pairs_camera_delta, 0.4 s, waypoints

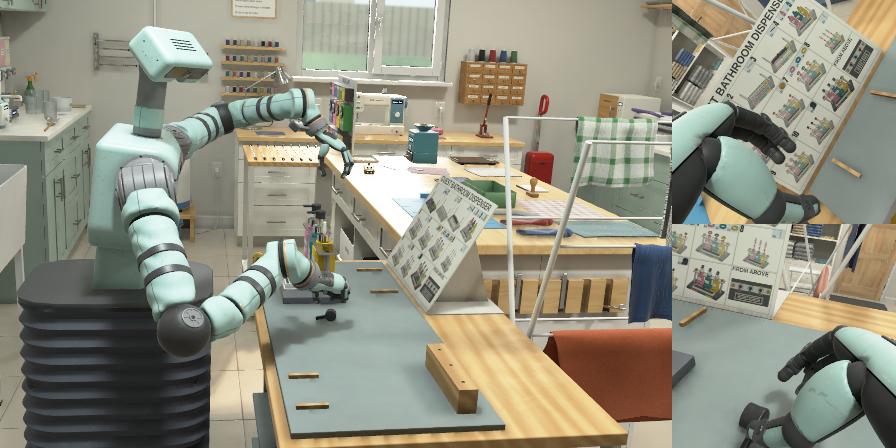R -11 164 1696, -1 60 80, 100 -3 4, 27, tips 13 12 105, 13 67 105, 5 37 62. L -6 -133 2043, -4 97 24, -98 -8 16, 39, tips 13 -13 104, 20 -65 105, 5 -65 105. Base. Camera 631, 5 -97 -24

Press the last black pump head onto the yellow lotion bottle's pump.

R: position x=-1 y=+14 z=+2 rotation rx=+2.8 ry=+5.6 rz=+5.4 grip=-1 thumb thumb_x=+0 thumb_y=+0 thumb_z=+0 index index_x=+0 index_y=+0 index_z=+0 middle middle_x=+0 middle_y=+0 middle_z=+1 | L: position x=+0 y=+0 z=+0 rotation rx=+0.0 ry=+0.0 rz=-0.1 grip=+1 thumb thumb_x=+0 thumb_y=+0 thumb_z=+0 index index_x=+0 index_y=+0 index_z=+0 middle middle_x=+0 middle_y=+0 middle_z=+0 | base forward=+0 left=+0 turn_left=+0.0
